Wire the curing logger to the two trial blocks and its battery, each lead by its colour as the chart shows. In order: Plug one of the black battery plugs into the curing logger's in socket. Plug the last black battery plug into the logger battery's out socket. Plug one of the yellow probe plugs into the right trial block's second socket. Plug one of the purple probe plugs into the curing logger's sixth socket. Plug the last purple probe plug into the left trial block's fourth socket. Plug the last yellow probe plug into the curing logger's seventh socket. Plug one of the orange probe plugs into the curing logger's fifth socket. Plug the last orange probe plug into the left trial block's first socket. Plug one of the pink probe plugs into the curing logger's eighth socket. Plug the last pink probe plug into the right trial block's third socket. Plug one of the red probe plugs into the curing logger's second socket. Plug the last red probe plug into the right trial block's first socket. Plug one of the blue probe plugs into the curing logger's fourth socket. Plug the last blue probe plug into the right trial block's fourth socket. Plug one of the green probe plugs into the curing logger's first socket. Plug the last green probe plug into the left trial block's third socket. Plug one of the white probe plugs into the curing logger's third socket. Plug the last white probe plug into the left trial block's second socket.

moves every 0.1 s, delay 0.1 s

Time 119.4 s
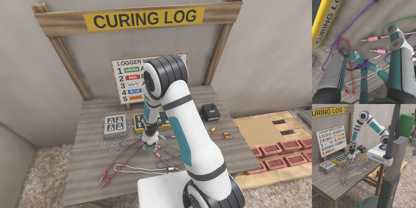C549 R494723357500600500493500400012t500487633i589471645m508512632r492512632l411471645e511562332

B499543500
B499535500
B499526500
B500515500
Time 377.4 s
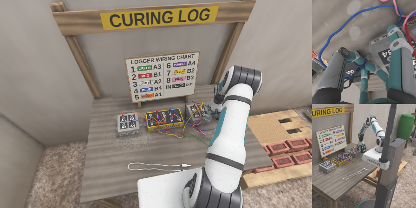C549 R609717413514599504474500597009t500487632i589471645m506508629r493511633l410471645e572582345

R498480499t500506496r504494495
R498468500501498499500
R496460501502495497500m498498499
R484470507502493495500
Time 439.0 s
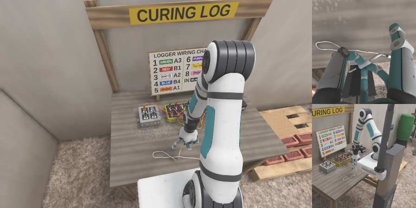C549 R548712353504600491564491424012t500487631i592470644m508511631r492512631l407470643e545551329

R440499510486469503500
R440500511485470505500i498500500l499500499
R440500512485471506500
R440500511485473507500
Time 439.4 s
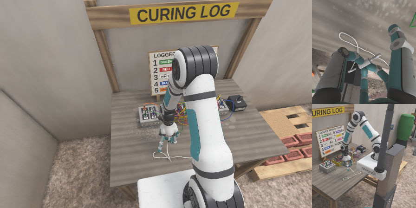C549 R519711358509596472594482469012t500487631i589471645m508511631r492512631l408470644e527557334

R440500511485475508500m497496497l502500501
R443501514486478508500
R447503517488481508500
R458505523490485507500
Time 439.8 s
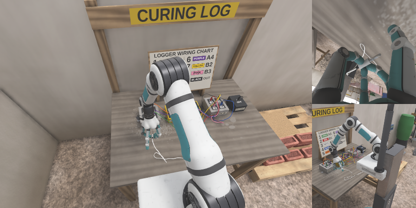C549 R494711363513589456599490508012t500487631i589471645m507512631r492512631l409470645e512569338

R470508529492488506500
R483511534495492505500
R491513534497496503500
R496513529499498502500t500504498m498496498r502496498
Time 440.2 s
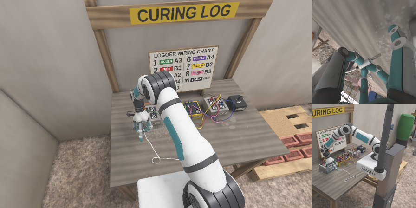C549 R482714375514585449597498524012t500487631i589471645m507512631r492512631l410470645e505586344

R497514522t500505497m498495497
R498515513t500504497m498496497
R499514507t500503497i500501501m499497497r501497498
R499506507503500500500m499497498
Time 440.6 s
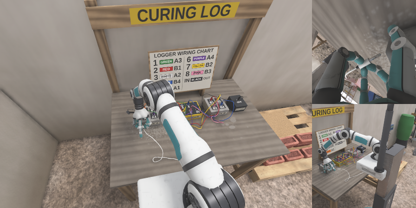C549 R480722385514585448597500526012t500486632i589471645m507512632r492512632l410470645e505599348

R499498508506500501500
R499492507509500503500
R499490506512500504500
R499490507515500504500
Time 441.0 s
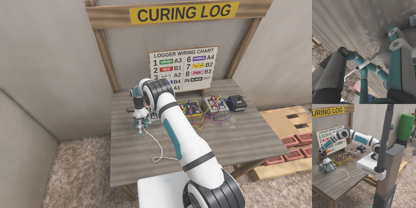C549 R479721389512590457597500526012t500486632i589471646m507512632r492511631l410470645e505598348

R499491507516500504500
R499492506516500504500
R499493506515500504500
R499495506512500504500t500502499i501499499m500500501r500499499l499500499
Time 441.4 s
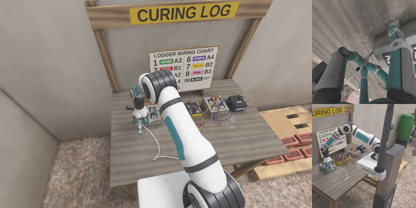C549 R478718393506598479597499526010t500487631i589471646m507509630r492512631l410470645e506584343

R500494505509500503500i503499498m500501501l498500498
R501487502505500502500i504498497l497499498
R501478499502499500500i504498498r501498499l496499498
R502468498501496500500t500501500i504499498
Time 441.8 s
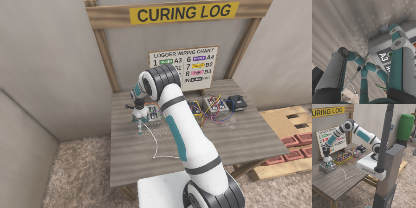C549 R478715395503599490597500526011t500487631i591471644m507510631r492512632l409470644e507577340

R505462499500492500500
R518466506500488500500
R532475515501485499500t500502499r501497499l499500499
R542487521500482499500i499500500m499499499r502497498
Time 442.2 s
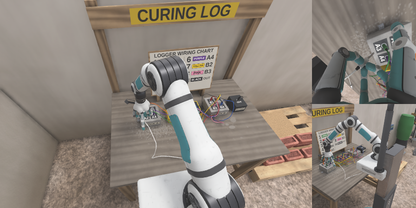C549 R481701396504600492593500537011t500487632i595469642m507510631r492512632l406469643e511567336

R545495524500480499500t500503498i497501501l502501501
R546499524500479499500t500504497i496501502m499498498r503496497l504501502
R547499523501478499500t500505496m498497498
R547499523501477499500t500506496i497501502r503495497l503501502
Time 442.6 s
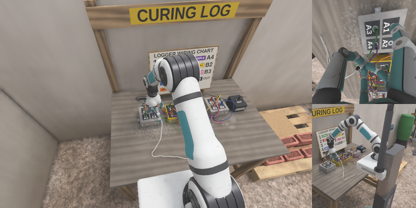C549 R502698407507600494576498565010t500487632i592470643m507509630r492512632l408470643e519566338

R546499524500476498500r503494496l502501501
R546500524500475497500
R546499524500475497500
R546498523500476498500m498497499l501500500
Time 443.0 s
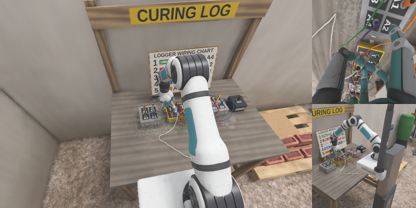C549 R522698418512599497547497588009t500488632i590471645m506508630r492512632l410471645e528569343

R546499523499477498500
R547499524499478497500
R546500524499479497500
R546501523499480497500
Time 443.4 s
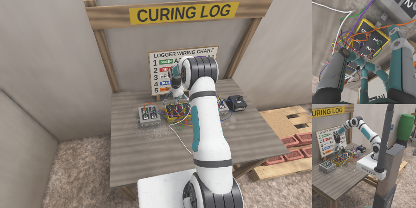C549 R540698427515599500518497598009t500487632i589471645m506508630r492512633l411471645e536574347

R544504522499482497500
R533516517499485498500
R520529510500488498500
R508532504500492498500
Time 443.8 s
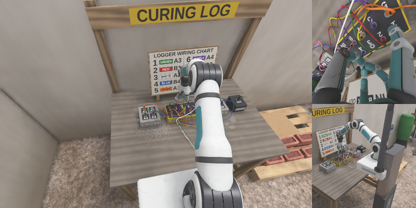C549 R558704437518598502489500599009t500487632i589471645m506508630r492512633l412471645e544582351

R502525500500496499500m498498499r503494496
R500514498t500505496m499499499
R500505499501499500500t500505497r503495497
hold
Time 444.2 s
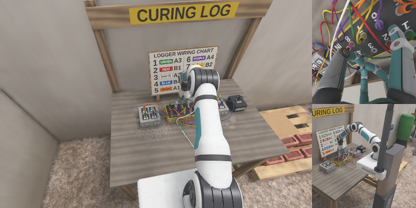C549 R560713438519598503483500599009t500487632i589471645m506508630r492512633l412471645e545590354

hold
hold
R500504503
R500508506
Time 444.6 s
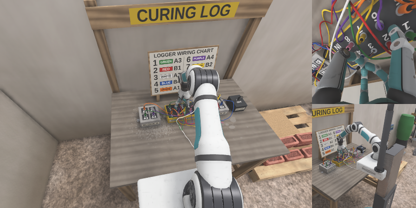C549 R559713438519598504482500598009t500488633i589471645m506508630r492512633l412471645e545590354

R498508502
R496505497
R498505497
R501505500
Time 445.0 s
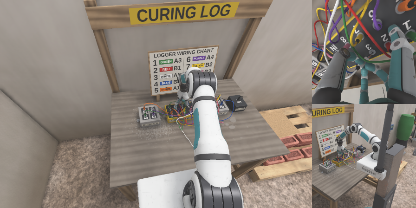C549 R558717439519598504483500598009t500488633i589471645m506508630r492512633l411471645e544594355

R502505502
R502505502
R500503501
R498500499500500501500
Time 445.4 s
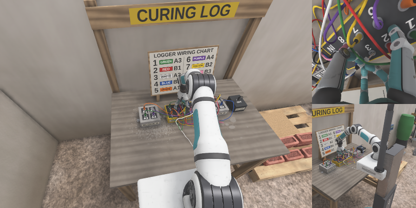C549 R559719440519598504483500598008t500488633i589471645m506508629r492512633l411471645e544597356

R495498499500500502500
R492498499500500503500
R490498499499500503500
R490498499499500503500
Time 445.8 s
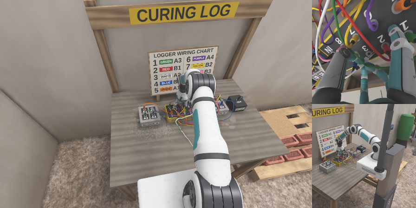C549 R556719440516599503483500598009t500488633i589471645m506508630r492512633l411471645e544597356

R492500499500500503500t500506496m498499500r503494496
R493501499500500502500t500506495m498498499r504493495
R496501499t500507495
hold
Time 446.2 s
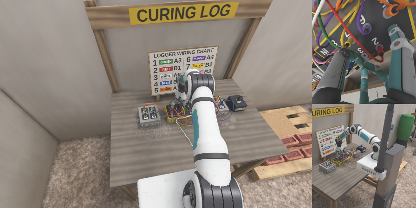C549 R553719440512599502482500598008t500488633i589471645m506507630r492512634l411471645e543597356

hold
Rm498497499
hold
hold
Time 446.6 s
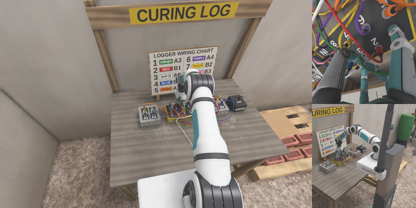C549 R553720440512599502482500598008t500488633i589471645m505507629r492512634l411471645e543598356

hold
R505497500
R510494501
R514490501
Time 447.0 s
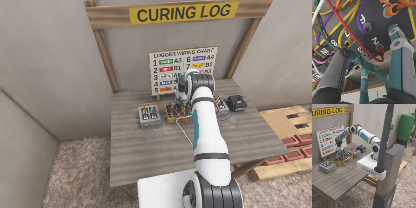C549 R554719441512599502482500598008t500488633i589471645m505507629r492512634l411471645e544598356

R516488501t500506495i499500500m499499500r504494495
R516485501
R516482501
R514478500t500506496
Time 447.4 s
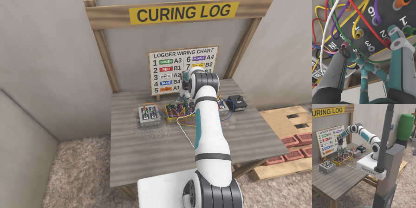C549 R560714442512599502482500598008t500488633i588471645m505507629r492512634l411471645e547595355

R512474499
R508468495
R504466487
R502470474
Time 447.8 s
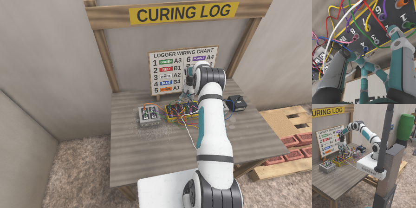C549 R565702440512599503482500598008t500488634i588471645m505507630r492512634l411471645e549588352

R501479462
R500488454500502501500
R499495451499503501500
R498499449499504501500
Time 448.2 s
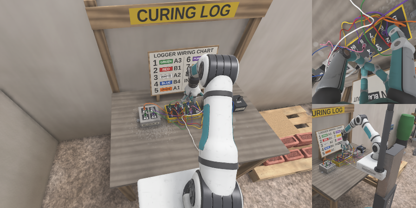C549 R565694424512599503484499599008t500488634i588471645m505507630r492512634l411471645e549570344

R498500448500505502500t500507494i501500500r504493494
R498500448500505502500t500506495r504493495
R496502449500506502500
R489508452499507502500
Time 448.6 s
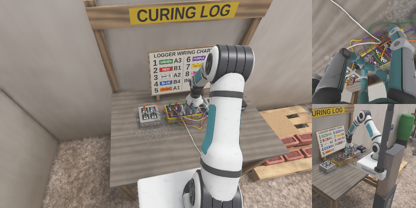C549 R563695402510600502491498600008t500488634i589471645m505507630r492512634l411471645e549557334

R481514457499508503500
R474520464500508503500
R470524469500507503500
R468527472499507502500
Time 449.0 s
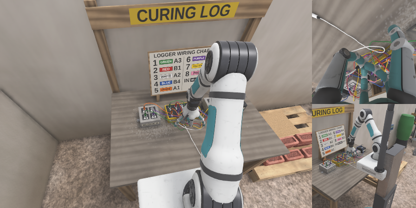C549 R554702385506600502503498600008t500488634i589471645m505507630r492512634l411471645e547552330

R467527473499507502500
R466527473500507503500
R467527474500507503500t500507494m498498499
R467529479500506502500t500508494r505492494
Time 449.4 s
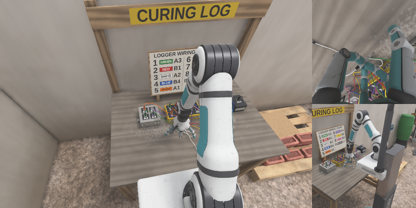C549 R539714373503600500514499599008t500488634i589471645m505507630r492512634l411471645e540556334

R467530485500505502500
R470529492500503502500
R475525498500502502500r505492493
R481520501
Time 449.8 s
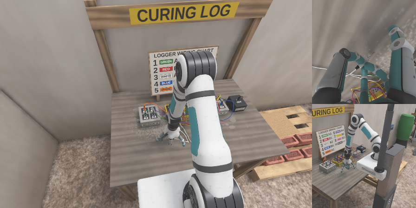C549 R525727368501600500520500598007t500488634i589471645m505507630r492512635l411471645e531565341

R486516502
R491514502t500507494r504492494
R495513501t500506495i499500500m499499500r504493495
R497511500
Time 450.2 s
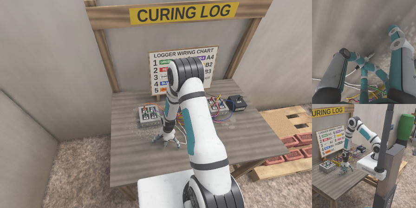C549 R519735369500600500521500598007t500488634i589471645m505507630r492512635l411471645e525573345

R498509500
R498509500m500500501r504493494
R498508500t500504496r503494495
R499505499t500501499m500501501r501498499
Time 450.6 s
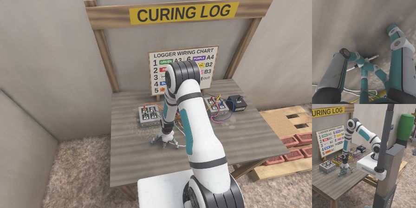C549 R518740369500600500521500598006t500488634i588471645m504505629r492513635l411471645e524577347

R500501499t500499500m501501501r499500500
hold
Rt500499500m502502501r499501500
Rt500498500r499502500
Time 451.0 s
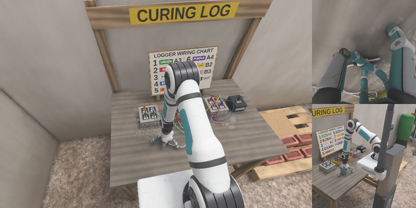C549 R517740369500600500521500598007t500488634i588471645m504505629r492513635l410471644e523578347

Rt500496500i503499499m503504501r498503500l498499499
Rt500493500i509497496m505508502r497504499l494498497
Rt500492499i519494489m509513502r495505498l487496493
Rt500492499i514496492m510515503r496505498l484494490
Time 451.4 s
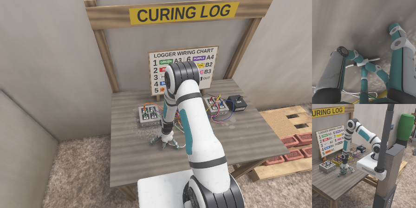C549 R517740369500600500521500598017t500482634i594469643m507510629r489516634l406470642e523578347

Rt500495499i514496490m510514504r497503499l486495490
Rt500498500i507498494l490497492
Rm500500502l494498495
Ri504499496m497496501l496499497
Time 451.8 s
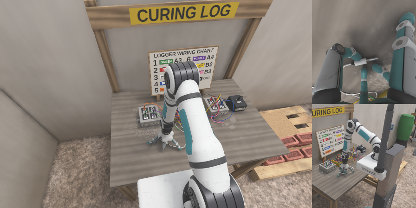C549 R518740369500600500521500598036t500476633i609465633m517524632r486520633l390464632e523578347

Rm497495500
Ri504499496
Ri502499498
hold
hold
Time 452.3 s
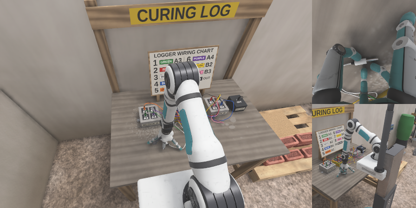C549 R518740369500600500521500598033t500476633i609465632m515520633r486520633l387463629e523578347

Ri504499496
R502499499
hold
Ri502499498
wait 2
R502499499500511500500t500501499i503499497r500499499
R504499498500521500500t500503498i502499498m498498498r502497498l501500501
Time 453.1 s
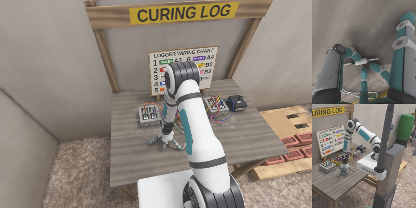C549 R518740369500600500521500598033t500476633i609465633m514519633r486520633l387463629e523578347

R505501497500524500500t500501500i504499497m499499500r501499500l500500499
R504502496500523500500t500501500i503499497m499499500r501499500l500501500
R503503497500515500500t500503499i500500499m498497499r502498499l502501501
R502504499t500500501i502499498m500499500r500499500l498499498
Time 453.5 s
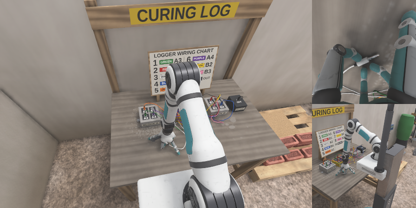C549 R519741368500600500548500588029t500478632i611464631m513518632r487518632l389464631e524578348

R501504500r500500501l498499498
R501503499t500500501m500500501r500500501l495498496
Rt500505500m497497501r503497501
Rr503496500
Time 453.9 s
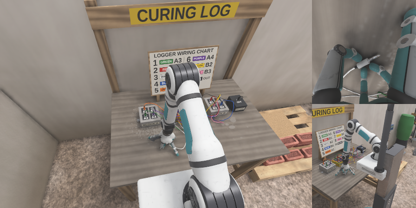C549 R519743368500600500556500583027t500478632i613463629m513517632r487517632l391465633e524580348

Rt500505500m497496500r503496500
Rt500505500m497496500r503496500
Rt500504500m497496500r503496500
Rt500499500m500501500r503496500
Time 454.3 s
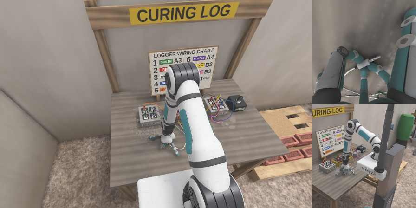C549 R519743368500600500556500583016t500485632i613463629m510513632r491513632l387463629e524580348

Rt500501499i499500501m499499499r500499499
Rt500504497i497501502m498497497r501498497l503501503
Rt500507496i494502505m497495497r502497497l506502505
Rt500507496i494502505m497495497r502496497l506502505
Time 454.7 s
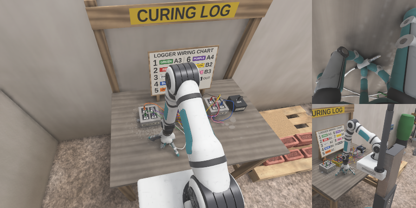C549 R519743368500600500556500583014t500485632i612463630m509513632r492511632l388463629e524580348

Ri494502505l506502505
Ri494502505r502495497l506502505
Ri494502505
Ri494502505m498495497l506502505
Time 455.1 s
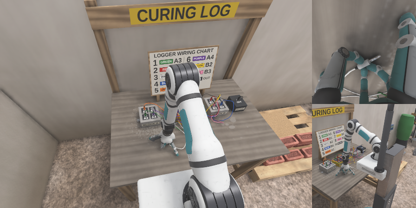C549 R519743368500600500555500583012t500486632i608465633m508512632r492512632l393465634e524580348

R501498500
R501487500
R501474499i494502505l506502505
R501458499i494502504l506502504
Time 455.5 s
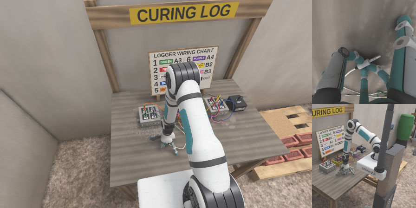C549 R519740368500600500556500583012t500486632i604466637m508512632r492511632l397466637e524578347

R501447499500501500500l503501502
R498441499500505500500
R491441500499511500500i496501502l497499498
R474452501494519498500i496502502m499495497
